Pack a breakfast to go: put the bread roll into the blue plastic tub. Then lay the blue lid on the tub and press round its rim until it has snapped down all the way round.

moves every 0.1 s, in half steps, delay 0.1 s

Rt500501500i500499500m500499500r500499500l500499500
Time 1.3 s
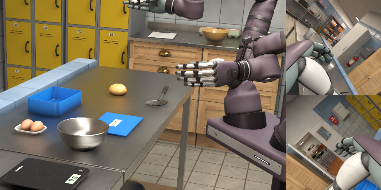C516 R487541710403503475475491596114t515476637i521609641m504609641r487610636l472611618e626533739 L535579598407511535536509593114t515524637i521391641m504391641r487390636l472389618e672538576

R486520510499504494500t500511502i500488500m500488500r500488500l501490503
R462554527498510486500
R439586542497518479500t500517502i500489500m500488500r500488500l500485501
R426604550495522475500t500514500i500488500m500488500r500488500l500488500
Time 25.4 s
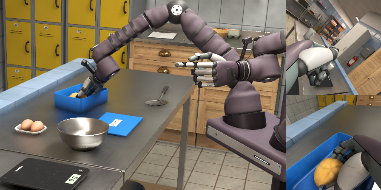C516 R435653749438579506510500599063t516501640i521576641m504583641r488576636l473575621e536553727 L535579598407511535536509593000t538407606i529382641m506470576r491473578l476471580e672538576

Rt494509499r501496499 Lt498500497i501499499m500499495r500498491l502498489
Rt495507499i500494499m501496499r501497499 Lt500502499i501498499l501499497
Rt499502500i500498500m500499500r500499500 Lm500500499
Rt500499500i500501500m500501500r500501500l500501500 Li500500499r500500499
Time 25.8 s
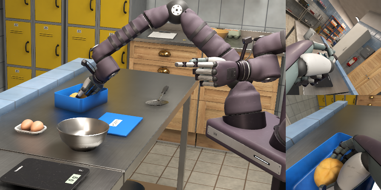C516 R435653749438579506510500599063t516501640i521577641m504583641r488577636l473575621e536553727 L535579598407511535536509593000t534410605i530382641m506468567r491470562l479470557e672538576

Rt500497500i500503500m499503500r500503500l500504500
Rt499495500i500505500m500505500r500505500l500506500
Rt498486499i500519500m500515500r500516500l500517500
Rr500517500
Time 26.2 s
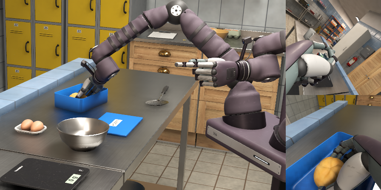C516 R435654749439579506510500599073t516497640i521581641m504588641r488581636l473580621e535553727 L535579598407511535536509593000t534412606i530383640m506469567r491471561l479469556e672538576

Rt499494499i500511499m500505499r500512499
R502490500t500501500i500501499l500506500 L503502505498500498500
R502458500i500498500m500496500l500505500 L498522530489506490500e479498491
R502418500 L493546560479512481500e458488496
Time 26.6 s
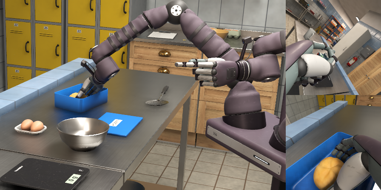C516 R435654749439579506510500599092t515488639i521595640m504596640r488595636l472596621e535553727 L535580599407512535537509593000t534412606i530382640m506469567r491471561l479469556e672538576

R505386497t500501500m500499500l500501500 L490564583469516473500e441472518
R507374491500498500500 L489572593466516469500
R514384474496488499500 L488574597464518467500
R521400454492474497500 L488574599464518467500
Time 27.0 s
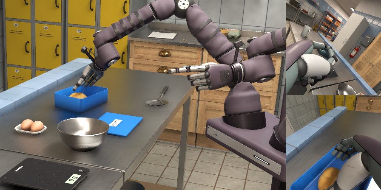C516 R436637748439579506510500599090t515490640i521594641m504594640r487596636l472598621e542547728 L533590611413530539545517587000t534412606i530382640m506469567r491471561l479469556e664534578

R530418434489464494500 L488574599464518467500
R536430420487458494500 L486576599464518467500
R539440413487454494500 L486576599464518467500
R539448411484452496500 L485578601464520467500
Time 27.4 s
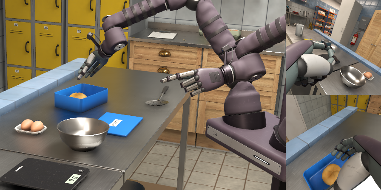C516 R440624737441580490492506599090t515490640i521594641m504594640r487596636l472598621e553539730 L531604627425553539557524578000t534412606i530382640m506469567r491471561l479469556e653526594

R539458413484452496500 L485576601464520467500
R537472412484452496500 L485576603464518467500e435490630
R537490414487452494500 L485576603464518467500e437498632
R535508414485452494500 L485578605464518467500e439508631
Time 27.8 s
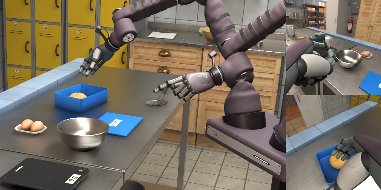C516 R446619722449580469466514593090t515490640i521594641m504594640r487596636l472598621e564534732 L529617643440573533569527567000t534412606i530382640m506469567r491471561l479469556e641522613

R534526418485452494500 L485578603466518467500
R532542420485452494500 L485578603466520467500
R530556419486452496500 L483578605466520467500
R529568421486454496500 L483580605464520467500
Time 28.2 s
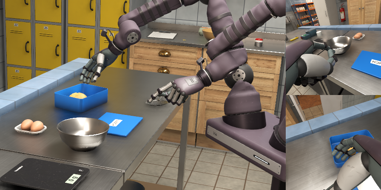C516 R452623708463579451444523580090t515490640i521594641m504594640r487596636l472598621e567533733 L527631659458588522580525555000t534412606i530382640m506469567r491471561l479469556e631524633

R529578421484454496500 L483580605464520467500
R529582423485454494500 L485580605464520467500
R527584423485454494500e446568579 L485582605466520467500
R527576427486456496500e444582593 L485578601468518467500
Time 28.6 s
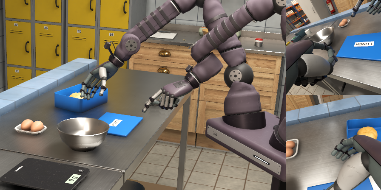C516 R457635695479576438427530561090t515490640i521594641m504594640r487596636l472598621e563536737 L525644675476597507589519542000t534412606i530382640m506469567r491471561l479469556e618530646

R520552448488468498500e459570577 L491558574477512477500
R512524471 L498532542488508486500
hold
hold
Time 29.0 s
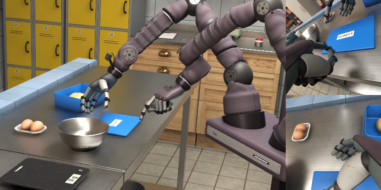C516 R460644687491572431418534546090t515490640i521594641m504594640r487596636l472598621e556546749 L524653686489599496593512534000t534412606i530382640m506469567r491471561l479469556e607538653

hold
hold
hold
hold
R502498498
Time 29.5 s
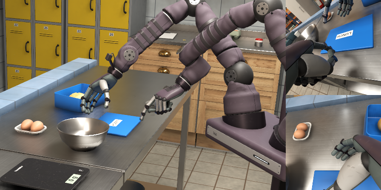C516 R460644686492572431418535546090t515490640i521594641m504594640r487596636l472598621e555547749 L524653686489599496594512533000t534412606i530382640m506469567r491471561l479469556e606538653

R502500498 L503496496
hold
hold
R502498498
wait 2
R504520499t500505500i500490500m500495500r500495500l500490500 L502520500
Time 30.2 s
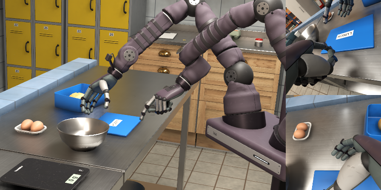C516 R460644686492572431418535546090t515490640i521594641m504594640r487596636l472598621e555547749 L524653686489599496594512533000t534412606i530382640m506469567r491471561l479469556e606538653

R507542497500498500500 L500542502
R507554497t500505500i500496500m500495500r500495500l500496500e472532512 L500554502
R508548497t500505500i500498500m500495500r500495500l500498500e476530513 L498548502
R513530496t500505500m500495500r500495500e487518508 L492530503
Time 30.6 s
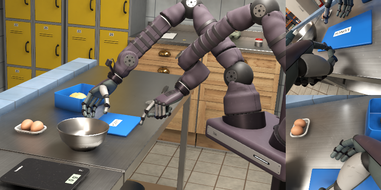C516 R460650686492572431418535545078t515495640i521587641m504589640r488590636l472590621e553550750 L524659686489599496594512533000t534412606i530382640m506469567r491471561l479469556e604541655

R519514495t500510501i500493500m500498500r500496500e497504504 L488514502
R521504493t501522500i499487498m500495499e504498501 L485504504
R521502495t501528498i499485498m500493499e504498501 L486502502
R517502494t500493499i500505500m500499500r499500501e504498503 L490500503
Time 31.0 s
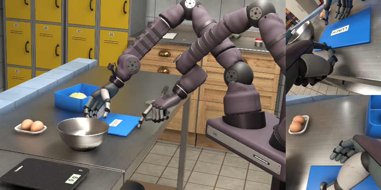C516 R462653685492572431418534545054t516511640i521576640m504584640r488585635l473588621e552551751 L522662687489599496594512533000t534412606i530382640m506469567r491471561l479469556e602543658

R515500496e504498503 L492496503
R513496496m500504501e504498503 L496492501
R508488497e507498505 L498486500
R507476497e513496506 L500474500
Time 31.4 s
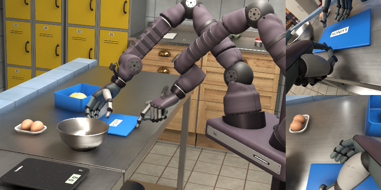C516 R464653685492572431418534545069t516500639i521584641m504584640r488586636l473589621e552550751 L520662687489599496594512533000t534412606i529384641m506469567r491471561l479469556e601544658

R507462497r499499500e519494509 L502462500i501497499
R505444497l500498500e529488512 L502442500
R504426499e535484511 L502426500i502495499
R504410499r500498500l500497500e541482512 L502408500i502495498
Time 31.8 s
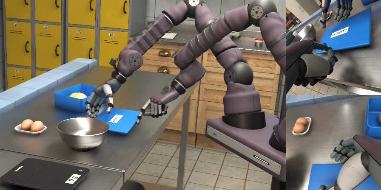C516 R464647685492572431418534545070t515499639i521584641m504584641r487586636l473589621e555549752 L520656687489599496593512533000t534412606i528386641m506469567r491471561l479469556e602542655

R504404499e543480510 L502402498i503494498
R504426499e533484507 L500422498
R504456499l499497500e518492505 Li503494498
Rr500497499e508498503 Li503494497
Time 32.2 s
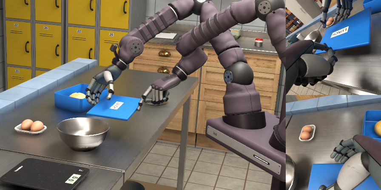C516 R464634685492572431418534545070t515499639i521584641m504584641r487586636l473589620e562546753 L520643687489599496593512534000t534412606i529385641m506469567r491471561l479469556e606536648

Li503493497
Rl500496500
Li503492497
Rr501497500 L502496500
R504500501l500496501 L500496502i504492496
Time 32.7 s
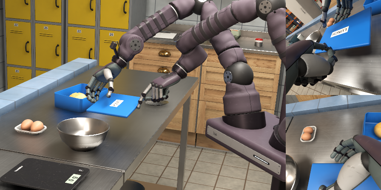C516 R464632685492572431417534545070t515499639i521584641m504584641r487586636l472588620e563545753 L520641687489599496593512534000t534412606i529384641m506469567r491471561l479469556e606536647

R494498515500504498500e498512514 L488494512500506502500i504492496
R481494536500506498500e496524528 L476492527500512502500
R461492563500508498500e493534537 L455488544500520502500i504492497
R445490587500510500500 L441486562500526500500
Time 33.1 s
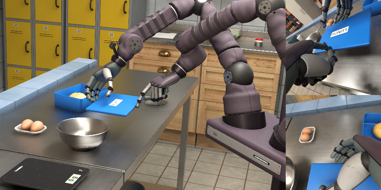C516 R463632687492572431418534545070t515499639i521584641m504584641r488586636l472589620e562547755 L519641688489599496594512532000t534412606i529384640m506469567r491471561l479469556e606536647

R437490604498512500500 L429488571500532500500e448536511
R432492609498512500500r499497500l500495501 L422488576500534500500i504491497e442542510
R431496613498512498500 L420490577502534502500i503491496e438548509
R431498613500512498500 L418492577502536502500e432556508
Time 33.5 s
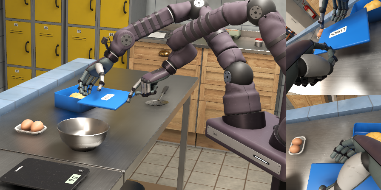C516 R453630702488572431420534549070t515499639i521584641m504584641r488586636l472588621e561554762 L509640698489599497598511518000t534412606i530383641m506469567r491471561l479469556e598541649

R431500613500514498500 L416494577502536502500i503490495
R431502613500514498500r500497500 L416496577502534502500
R431506613500514500500 L414498579502534502500
R431508613500514500500 L414502579502534502500
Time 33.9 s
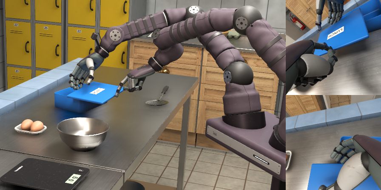C516 R441630720484572432423534554070t515499639i521584641m504584641r487586636l473588621e557562767 L496639711489599499599511500000t534412606i530384641m506469567r491471561l479469556e588550650

R429510611500512500500r500496500l500495500 L412504580502534502500
R432512609500512498500 L412506576502534502500
R442514593500510498500 L424506566504530503500i502489495
R455514574500510498500 L438506552504524503500
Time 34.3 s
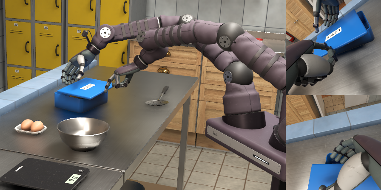C516 R429631738480572433426534558070t515499639i521584641m504584641r487585636l473588621e551573770 L483640724489599501598511482000t534412606i531384641m506469567r491471561l479469556e576566652

R473510545 L461502531i501488495
Rl499495501
hold
hold
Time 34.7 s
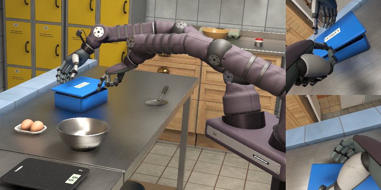C516 R422632748478572434428534561070t515499639i521584641m504584641r487585636l473588621e546580770 L475642730489599503595511472000t534412606i530383640m506469567r491471561l479469556e570579655

Li501488495
hold
hold
R507506495r500496499 L502500500
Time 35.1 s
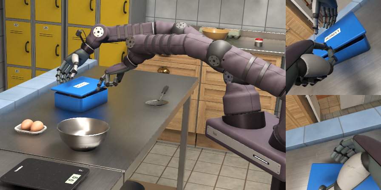C516 R422632749478572434429534561070t515499639i521584641m504584641r487585636l472588621e546580769 L475642730489599503595512472000t534412606i529383640m506469567r491471561l479469556e570580655

R509512493l500494500 L504506501
R509518493 L504512501
R507520493 L502514500
R505520493 L500512500i503488494
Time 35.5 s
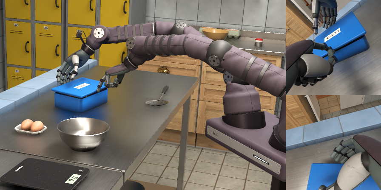C516 R422634749478572434429534561070t515499639i521584641m504584641r488585636l472587621e546580770 L475643730489599503595512472000t534412606i529383641m506469567r491471561l479469556e570580655

R505516495r500497500 L500510500i503487494
R503512496 L502504498
R501506496l500495501 L507500497
R498504498 L509498495
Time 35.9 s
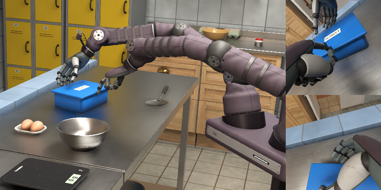C516 R422636749478572434429534561070t515499639i521584641m504584641r488585636l472587620e546581770 L475645730489599503595512472000t534412606i530383640m506469567r491471561l479469556e570580655

R494502501r500498500 L513498494
R487500504l500497500 L518496490
R483500506 L522494489
Rr500501500 Li501494497
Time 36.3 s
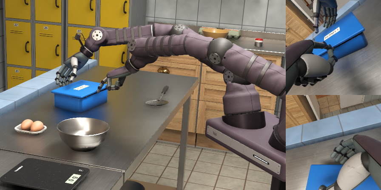C516 R421636750478572434429534561070t515499639i521584641m504584641r488583636l473584621e545583770 L477645729488599504595512472000t534412606i531373636m506469567r491471561l479469556e571577654

R493500503r500502500l500502500 L513496494i499506503
Rl500504500 Li498511505
Rr500502500 Li498511505
hold
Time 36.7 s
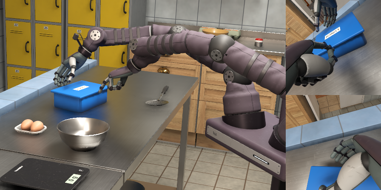C516 R419637750478572434429535562070t515499639i521584641m504584641r488584636l473586621e543584769 L478645728488599504595512472000t534412606i530379639m506469567r491471561l479469556e571574652

hold
hold
hold
R502494500 L504498499
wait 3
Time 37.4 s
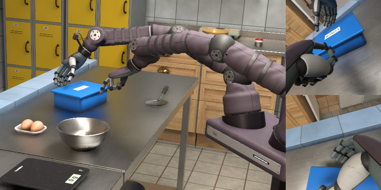C516 R419636750478572434429535562070t515499639i521584641m504584641r488585636l473587621e543584768 L479645728488599504595512472000t534412606i530382640m506469567r491471561l479469556e571574652

hold
R504486499t500511500i500488500m500488500r500488500l500489500 L529482484
R502474498 L553466469
R504464499t499510500i500488500m500488500r500488500l500489500 L584460447e549392456
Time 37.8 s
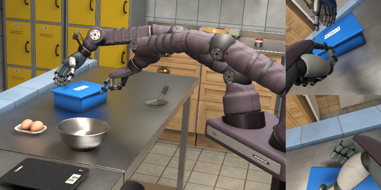C516 R419636751478572434429535562059t516504639i521579641m504578641r488579636l473582621e543584768 L480644728488599504595512472000t534412606i530382640m506469567r491471561l479469556e572573652

R506462499t499506500i500488500m500488500r500488500l500489500 L604464434e564382449
R513470496503502505500t500505500i500489500m500489500r500489500l500488500 L616472426e574384448
R521478493507502509500t500505500i500495500m500494500r500495500l500495500 L621476420e578392447
R534488487510504514500t500506500i500496500m500497500r500496500l500496500 L623476421e584402449
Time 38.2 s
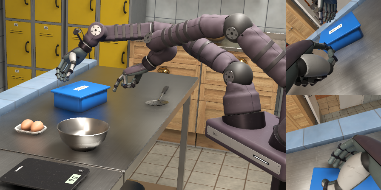C516 R419631750477572435429534562035t515514640i521564641m504563641r488564636l473567621e543582768 L495639718488599504595513472000t534412606i530382640m506469567r491471561l479469556e581555644

R543498484512504516500t500508500 L625476421e588412450
R547502481512506518500t501507499i500494499m500496499r500498500 L623476421e590420448
R549506481514506518500t500503500i500499500m500499500 L618478424e586432450
R550508479514506518500t500509498i500495498m500497498 L587484444e562454462
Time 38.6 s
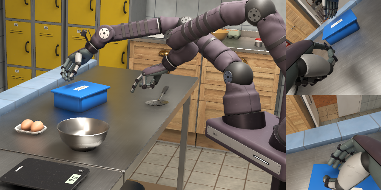C516 R425631748469574440429523566023t515522639i521560640m504561640r488562636l473565621e551574770 L514635705487599504595513472000t534412606i530382640m506469567r491471561l479469556e596539636

R550508479514504518500t500500501i500502500m500501500 L551492467e533476479
R550510479514504518500 Le511494494
R549510481514504518500t500496501
R550508479514506516500
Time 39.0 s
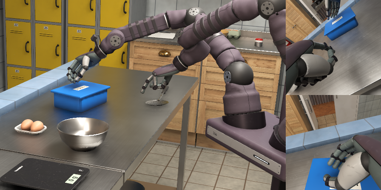C516 R432632746460575447429511569023t515523640i521561640m504561640r488562636l473565621e559563769 L522634700488599504595513472000t534412606i530382640m506469567r491471561l479469556e604533631

R548506479512504516500
R536502485508504511500
hold
R510498497
